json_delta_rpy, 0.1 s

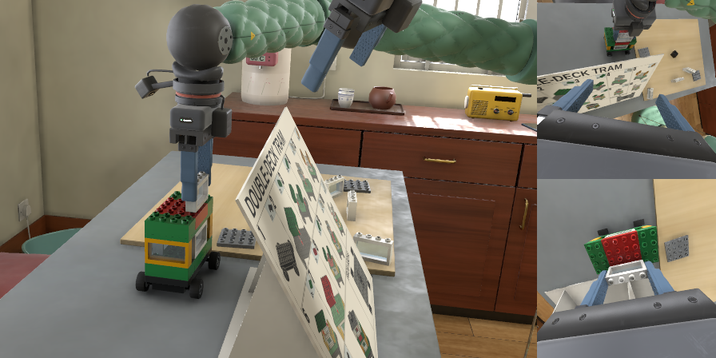R 944 160 153, 0 0 -100, -33 -94 0, 63. L 789 306 349, 26 -43 -87, -67 -73 16, 110. Base. Camera 997 1031 440, -17 -94 -30, -99 16 5

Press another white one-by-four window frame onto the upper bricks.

{"right": {"position": {"x": -0.3, "y": 0.2, "z": -1.3}, "grip": 0.45}}
